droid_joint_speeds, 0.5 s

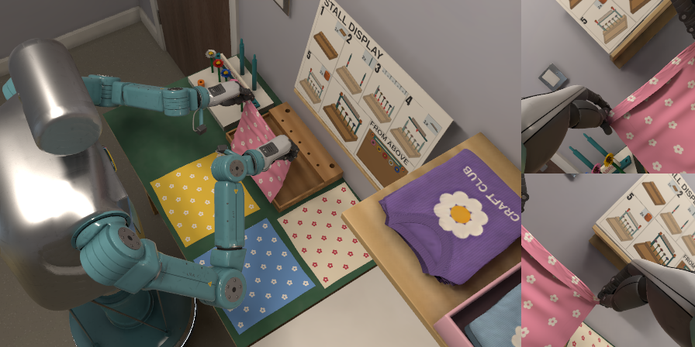R joints 40 22 -45 116 -11 -77 50, 573 -111 229, 52 0 -86, 86 1 52, 0, tips 13 44 124, 22 48 125, 4 43 123. L joints 40 25 -49 118 -12 -78 55, 558 115 214, 51 1 -86, -86 0 -51, 0, tips 19 -73 112, 21 -77 126, 5 -41 119. Torso joints 314. Base. Camera 101 -702 1399, 28 43 -86, 85 -52 2

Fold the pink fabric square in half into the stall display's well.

[0.07, -0.04, -0.03, -0.31, -0.06, 0.26, 0.07, 1.00, 0.000, 0.000, 0.000, 0.000, 0.000, 0.000, 0.000, 0.000, 0.000, 0.04, -0.06, 0.00, -0.31, -0.08, 0.28, 0.06, 1.00, 0.000, 0.000, 0.000, 0.000, 0.000, 0.000, 0.000, 0.000, 0.000, 0.002, 0.000, 0.000, 0.000]
